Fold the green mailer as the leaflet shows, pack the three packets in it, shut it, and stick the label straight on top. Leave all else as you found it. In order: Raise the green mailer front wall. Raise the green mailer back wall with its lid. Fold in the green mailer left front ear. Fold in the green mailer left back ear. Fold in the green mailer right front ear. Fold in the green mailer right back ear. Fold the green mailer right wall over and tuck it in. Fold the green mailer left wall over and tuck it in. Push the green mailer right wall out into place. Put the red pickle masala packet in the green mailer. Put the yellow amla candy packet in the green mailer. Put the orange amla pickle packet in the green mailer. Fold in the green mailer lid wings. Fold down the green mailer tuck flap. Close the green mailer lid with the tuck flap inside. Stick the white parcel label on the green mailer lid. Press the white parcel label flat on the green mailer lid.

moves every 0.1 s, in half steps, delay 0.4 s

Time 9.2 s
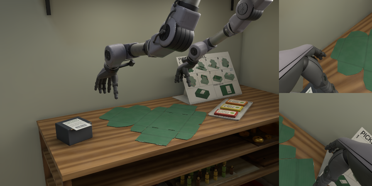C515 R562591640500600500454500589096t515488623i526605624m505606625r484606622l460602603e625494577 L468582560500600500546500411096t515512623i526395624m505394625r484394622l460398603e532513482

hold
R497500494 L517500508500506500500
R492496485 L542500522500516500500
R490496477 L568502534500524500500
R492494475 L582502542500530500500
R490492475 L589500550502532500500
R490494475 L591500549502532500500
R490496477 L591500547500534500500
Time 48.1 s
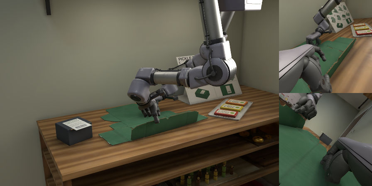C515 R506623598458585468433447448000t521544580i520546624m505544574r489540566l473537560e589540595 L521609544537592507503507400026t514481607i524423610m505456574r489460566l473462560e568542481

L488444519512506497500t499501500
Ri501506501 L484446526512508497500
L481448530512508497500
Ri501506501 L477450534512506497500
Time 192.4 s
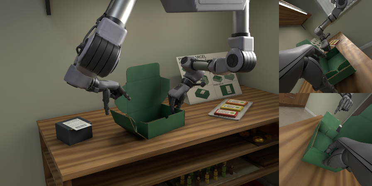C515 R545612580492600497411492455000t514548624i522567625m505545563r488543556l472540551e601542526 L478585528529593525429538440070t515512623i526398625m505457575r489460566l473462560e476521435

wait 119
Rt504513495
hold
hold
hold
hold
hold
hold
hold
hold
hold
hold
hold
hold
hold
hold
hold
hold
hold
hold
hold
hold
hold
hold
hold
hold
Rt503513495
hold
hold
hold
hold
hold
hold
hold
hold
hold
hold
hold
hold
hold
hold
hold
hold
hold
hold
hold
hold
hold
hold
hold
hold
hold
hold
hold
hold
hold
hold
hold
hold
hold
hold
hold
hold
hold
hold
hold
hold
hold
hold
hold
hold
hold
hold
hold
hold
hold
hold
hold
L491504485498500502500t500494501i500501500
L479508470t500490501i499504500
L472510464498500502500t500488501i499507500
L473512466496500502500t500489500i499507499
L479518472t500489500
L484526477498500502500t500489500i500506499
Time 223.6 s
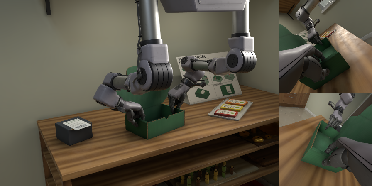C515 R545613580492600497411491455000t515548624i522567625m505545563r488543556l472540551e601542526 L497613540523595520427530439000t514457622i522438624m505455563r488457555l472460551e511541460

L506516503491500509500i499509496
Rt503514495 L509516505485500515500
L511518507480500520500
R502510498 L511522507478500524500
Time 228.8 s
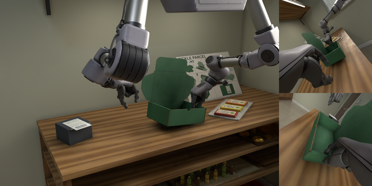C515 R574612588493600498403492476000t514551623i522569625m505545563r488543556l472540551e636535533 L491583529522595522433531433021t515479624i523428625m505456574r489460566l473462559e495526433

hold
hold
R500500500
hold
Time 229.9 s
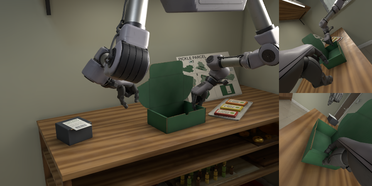C515 R574612588493600498403492476000t514550624i522568625m505546563r488543556l472540551e636535533 L491583529521595522433531433021t515479624i523428625m505456574r489460566l473462559e495526433

R502506496500498498500t500499500i500501500 L482496504
Ri500501500 L482496506502498500500
Rt500493500i501505500m500500501r500499501l500500501 L482496506502496500500
R502504498t500486500i501508500m500498504r500498505l500499504 L482494506
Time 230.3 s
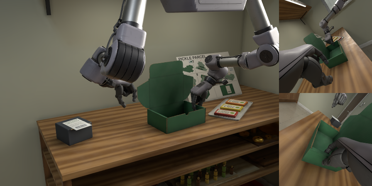C515 R574612589493600498406492467000t515549624i523570626m505546563r488543556l472540551e635536535 L488582530522595523434532432021t515479624i523428625m505456574r489460566l473462559e490525433

Rt500480500i501511500m500497507r500497507l501498506 L478494506502496498500
R500502498t500480500m500499507r500498507l501498506 L477494508502496498500
Rt500485500i500503500m500500507r500499505 L476494506502496498500
R500496498i500499500m500500507 L475494508502496500500
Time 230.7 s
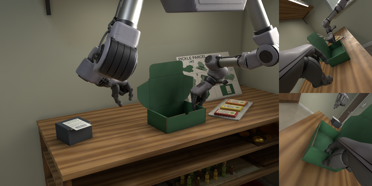C515 R574612588493600498406493467000t515545624i523573626m505545563r488543556l472540552e635536535 L484582531522595524436532430021t515479624i523428625m505456574r489460566l473462559e486524433

R500478498i500498500m500501508r500500502l500500501 L475494508502496500500
R500458500i500498500m500501504 L477494508502496498500
R502444502i500497500m500501500 L477494508500496498500
R508438501498498502500i500497500m500500497 L477494508500496500500
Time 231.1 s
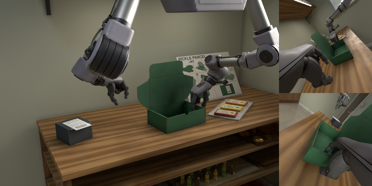C515 R574612588493600498406493467024t515523624i524582626m505543571r489540565l473538558e635536535 L479580533522594526438534429021t515479624i523428625m505456574r489460566l473462559e480521433

R526438503497490508500i500497500 L481496508502496500500
R551444507493482513500i500497500 L487496507
R575454511493480513500i500497500 L489496507502498498500
R588470514497482508500i500497500 L488498505
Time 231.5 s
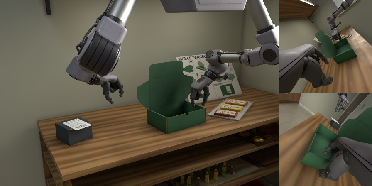C515 R574602588494600497406493467025t515521624i523579626m505544576r489540566l473538559e642533536 L474579535522594527441535427021t515479624i523428625m505456574r489460566l473462559e474520434

R594494515503490494500i500497500 L486498503500498500500
R592514515508498481500i500497500 L488498503500498500500
R575522511508502481500 L486496503500498500500
R557518511509502485500 L486496503502498500500
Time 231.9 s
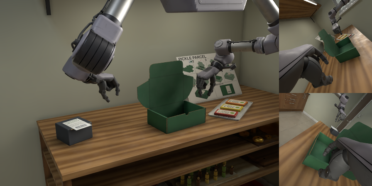C515 R586591590487599493411485456023t515521624i523576626m505544574r489540566l473538559e665514554 L470578536523593529442537427021t515479624i523428625m505456574r489460566l473462559e471519434

R531510507505500491500
hold
hold
hold
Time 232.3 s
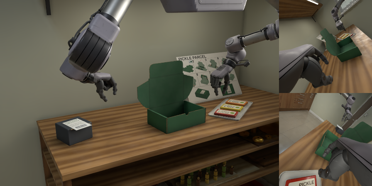C515 R604594593497600498411497454022t515521624i523572626m505544574r489540566l473538559e673501561 L468577537522593529444537426021t515479624i523428625m505456574r489460566l473462559e469518435

R500500500 L500500502 B498499503
B492494513
B483488527
B475481540
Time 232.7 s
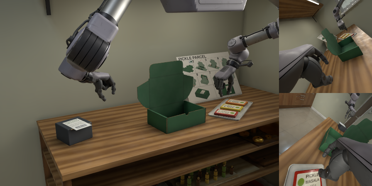C515 R607594594500600499411500454022t515521624i523572626m505544574r489540566l473538559e674500561 L467577537522593530444537426021t515479624i523428625m505456574r489460566l473462559e469517435

B468476551
B462471562
B458468568
B455465572
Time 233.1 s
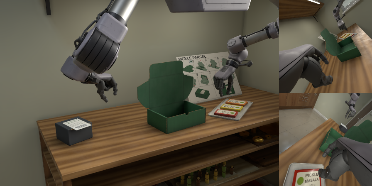C515 R608595594500600499415500447022t515521624i523572626m505544574r489540566l473538559e677500566 L472577528520593531449537422021t515479624i523428625m505456574r489460566l473462559e482518426

B454464575
B456466572
B458467569
B463471562
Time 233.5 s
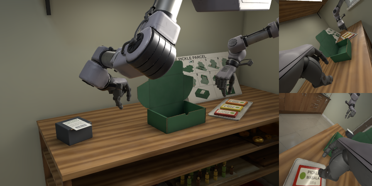C515 R611595596500600499427500431022t515521624i523572626m505544574r489540566l473538559e684500582 L491577504513593535466537414021t515479624i523428625m505456574r489460566l473462559e521518406

B468476552
B475481541
B483488527
B492494513
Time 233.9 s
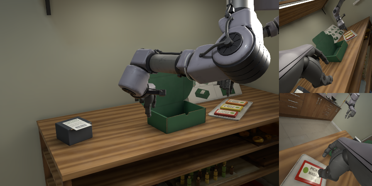C515 R615595598501600499443500418022t515521624i523572626m505544574r489540566l473538559e688500600 L516577484506593537484537409021t515479624i523428625m505456574r489460566l473462559e565518394

hold
hold
hold
hold
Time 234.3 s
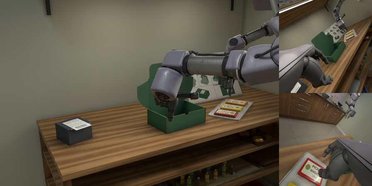C515 R615594600501600499451500413022t515521624i523572626m505544574r489540566l473538559e689500608 L528577477503593537493537408021t515479624i523428625m505456574r489460566l473462559e585518391

hold
hold
hold
Rt500495502i501506502m500500507r500499502
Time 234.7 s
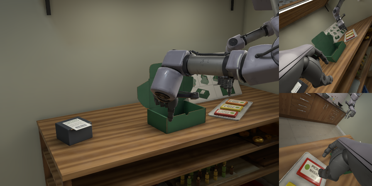C515 R615594600500600499450500413022t515521624i523572626m505544574r489540566l473538559e689500608 L527577477503593537492537408021t515479624i523428625m505456574r489460566l473462559e584518392

Rt500484502i502517502m500508528r500499518l501497509
Rt500474500i503527500m500535546r500513542l500504532
Rt501473497i502525497m500558541r496554552l494531547
Ri502516497m500553521r495566535l487565533
Rm500527504l489556512
Rm500511499r498518499
Rr499506499l498510495
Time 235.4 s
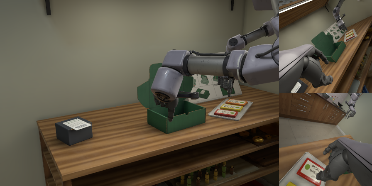C515 R615594600500600499450500413063t514501626i525595627m505563614r489544599l474536582e689500608 L527577477503593537492537408021t515479624i523428625m505456574r489460566l473462559e584518392

Rr500503499
hold
hold
hold
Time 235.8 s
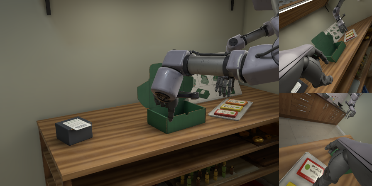C515 R615594600500600499450500413096t515488623i526605624m505604625r484603622l461596606e689500608 L527577477503593537492537408021t515479624i523428625m505456574r489460566l473462559e584518392

hold
hold
hold
hold
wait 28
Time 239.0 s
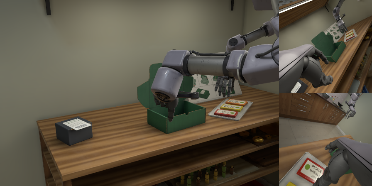C515 R615594600500600499450500413096t515488623i526606624m505606625r484606622l461601604e689500608 L527577477503593537492537408021t515479624i523428625m505456574r489460566l473462559e584518392

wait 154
R502530500t500508501i499493501m500496500r500497500l501497502
R502562498t500510501i499491501m500494500r500495500l501496502
R501582492r500495500
R501584494502500500500i500497500m500494500r500495500l500498501
R502570498m500495500r500495500l501498501
R502556498
R502542498r500498500
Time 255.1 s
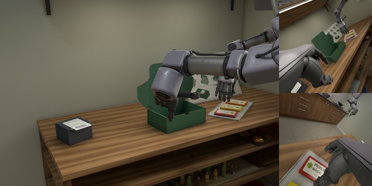C515 R615606599500600499450499413087t515497624i525597625m505601625r484602622l461597606e687514596 L527577477503593537492537408021t515479624i523428625m505456574r489460566l473462559e584518392

R500538500r500499500
R500522500
hold
hold
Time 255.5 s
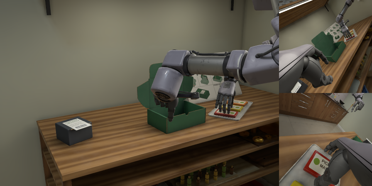C515 R616619598500600500450500413083t515498624i525596625m505596625r485597622l462595607e681524587 L527577477503593537492537408021t515479624i523428625m505456574r489460566l473462559e584518392

hold
Rt500504500i500498500m500498500r500498500
R500500500t500508500i499495500m500495500r500495500l501497501
Ri499495500m500495500r501494500l501494502
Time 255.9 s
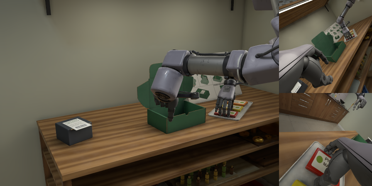C515 R616622598500600500450500413083t515498624i525596625m505596625r485596621l462595607e679526585 L527577477503593537492537408021t515479624i523428625m505456574r489460566l473462559e584518392

Rt500506500i499495500m500495500r501494500l502493502
Rt500502500i500499500m500495500r500495500
Rt500506500i500498500m500499500r500499500l501496501
Rt500512500i500496500m500499500r500499500
Rt500517500i499493500m500498500r500499500
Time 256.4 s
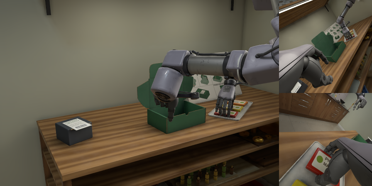C515 R616622598500600500450500413073t516504624i525591625m505591625r485591621l463590608e679526585 L527577477503593537492537408021t515479624i523428625m505456574r489460566l473462559e584518392

hold
Rt500516500i499491501m500495500l500499500
hold
Rr500497500
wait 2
R500474500
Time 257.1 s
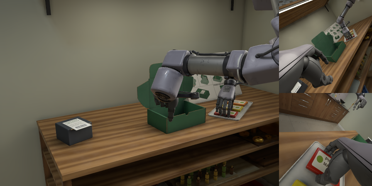C515 R616621598500600500450500413070t515506624i524591626m505591625r485591621l464585609e679526585 L527577477503593537492537408021t515479624i523428625m505456574r489460566l473462559e584518392

R498446500
R494426499500504502500
R485418491498512502500
R474420482498518500500
R461434476498524500500
R445460471500530500500t502516500
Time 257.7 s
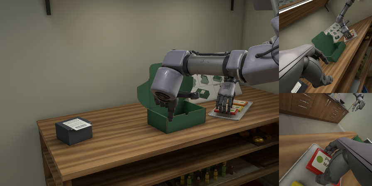C515 R615614598500600501450501413070t515505624i524590626m505591625r485591621l464585609e685519590 L527577477503593537492537408021t515479624i523428625m505456574r489460566l473462559e584518392

R433486468500532500500
R419498468500526502500
R407500469500520502500
R401500471500518500500
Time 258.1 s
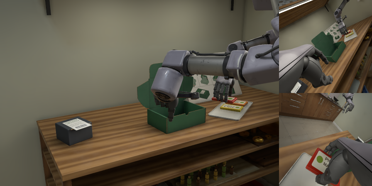C515 R609598594500600500438500422070t515505624i524590626m505591625r485591621l464585609e689513593 L527577477503593537492537408021t515479624i523428625m505456574r489460566l473462559e584518392

R401498473500516500500
R401498473500516500500
R403500473500516500500
R401498473500516500500
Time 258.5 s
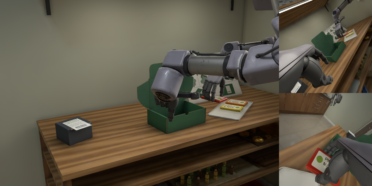C515 R591598587500600500424500435070t516505624i524591626m505591625r485591621l464585609e677531573 L527577477503593537492537408021t515479624i523428625m505456574r489460566l473462559e584518392

R405502475500514500500
R428526483502510500500
R453552492502508502500
R476572500
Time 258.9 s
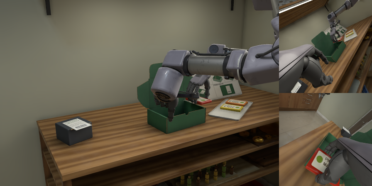C515 R570598581500600499417500445070t516505624i524591626m505591625r485591621l464585609e654542555 L527577477503593537492537408021t515479624i523428625m505456574r489460566l473462559e584518392

R491578507
R497564508
R499550506
R500538504
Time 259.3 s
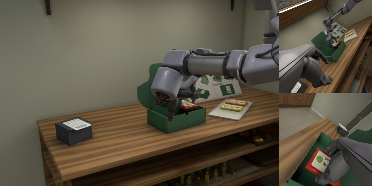C515 R555605578500600500413500451070t516505624i524591626m505591625r485591621l464585609e641544550 L527577477503593537492537408021t515479624i523428625m505456574r489460566l473462559e584518392

R502530502
R502516500500500500500
hold
R500500500
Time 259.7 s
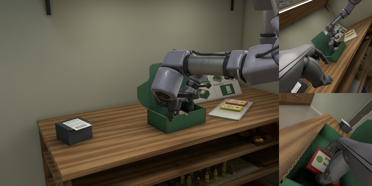C515 R554619579500600500413500451070t516505624i524591626m505591625r485591621l464585609e638544553 L527577477503593537492537408021t515479624i523428625m505456574r489460566l473462559e584518392

hold
Rt500512500i500494500m500496500
Rt500504500i500498500m500499500r500499500
Rt500499500i500501500m500501500r500501500
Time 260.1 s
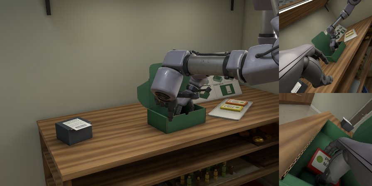C515 R554622579500600500413500451072t516505624i525591625m505591625r485591621l464585609e637545553 L527577477503593537492537408021t515479624i523428625m505456574r489460566l473462559e584518392

Rl500501500
Ri500501500m500501500r500501500l500502500
Rt500499500i500501500m500501500r500502500
Rt500497500i500503500m500503500r500503500
Rt500494500i500505500m500505500r500504500l499503499
Ri500503500m500503500l499506498
Rm500501500
Ri500499500
hold
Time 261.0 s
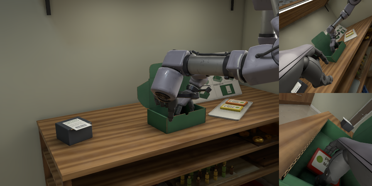C515 R554622579500600500413500451080t516500624i525595626m505595625r485595621l463587609e637545553 L527577477503593537492537408021t515479624i523428625m505456574r489460566l473462559e584518392

R500494500t499500500l500501500
R500468500
R500438500l500502500
R501414494
R511408493
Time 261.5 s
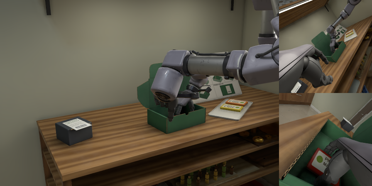C515 R555622579500600500413500451084t516497624i525596626m505596625r485596621l462593607e638545553 L527577477503593537492537408021t515479624i523428625m505456574r489460566l473462559e584518392

R539428508500494498500
R569456528500488498500
R588478542500486500500
R597494549500484500500
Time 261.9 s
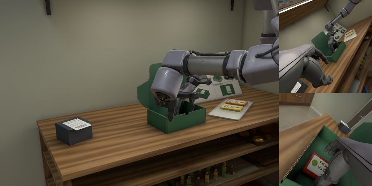C515 R555607579499600500413499451084t515497624i525596626m505596625r485596621l462593608e642544550 L527577477503593537492537408021t515479624i523428625m505456574r489460566l473462559e584518392

R597500551498484500500
R597500551498484500500
R600502553500484498500
R598502553500484500500
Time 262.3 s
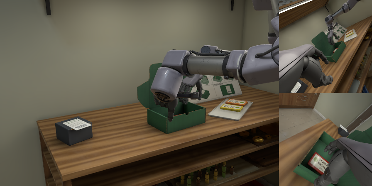C515 R570598585500600501417500444084t515497624i525596626m505596625r485596621l462593608e661540564 L527577477503593537492537408021t515479624i523428625m505456574r489460566l473462559e584518392

R594500553500484500500
R596500557500482500500
R594500557500482500500
R596502557500482500500
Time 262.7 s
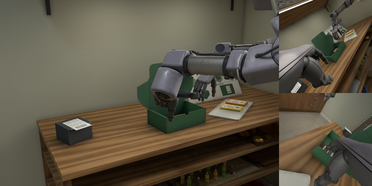C515 R591598596500600500425500434084t515497624i525596626m505596625r485596621l462593608e681523588 L527577477503593537492537408021t515479624i523428625m505456574r489460566l473462559e584518392

R594514557500480498500
R586526554498480498500
R564532538498484500500
R545532526500488500500
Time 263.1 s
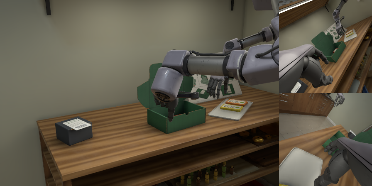C515 R611598609499600501434500425084t515497624i525596626m505596625r485596621l462593608e687499610 L527577477503593537492537408021t515479624i523428625m505456574r489460566l473462559e584518392

R523522514
R508508503
hold
hold
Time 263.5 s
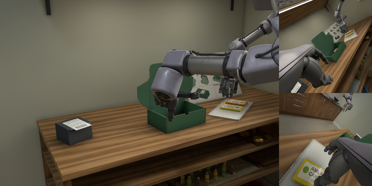C515 R628604619499600500444500417084t515497624i525596626m505596625r485596621l462593608e686497613 L527577477503593537492537408021t515479624i523428625m505456574r489460566l473462559e584518392

R498528500500498500500
R498554500
R498558496
R500548498
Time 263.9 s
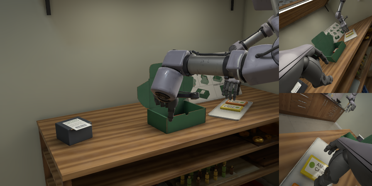C515 R630606620500600500445500416084t515497624i525596626m505596625r485596621l462593608e686498612 L527577477503593537492537408021t515479624i523428625m505456574r489460566l473462559e584518392

R500540502
R500536500
R500522500
hold
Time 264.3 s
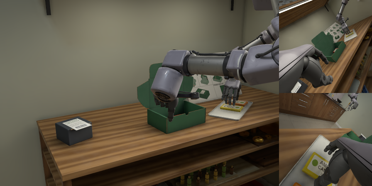C515 R629616620500600500446500416084t515497624i525596626m505596625r485596621l462593608e682512603 L527577476503593537492537408021t515479624i523428625m505456574r489460566l473462559e584518392

hold
hold
Rt500502500i500499500m500498500r500497500l501498501
Rt500505500i500496500m500495500r501494500l501495502
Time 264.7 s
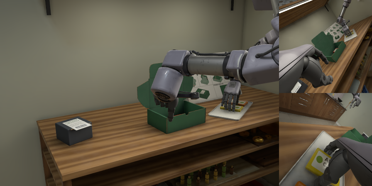C515 R629622620500600500446500416084t515497624i525596626m505596625r485596621l462593608e679517600 L527577477503593537492537408021t515479624i523428625m505456574r489460566l473462559e584518392

Ri500496500m500495500
Rt500505500i500496500m500495500r501494500l501496501
Rt500505500i500495500m500495500r500499500
Rt500501500m500495500
Rt500503500i500499500m500499500r500499500l500499500
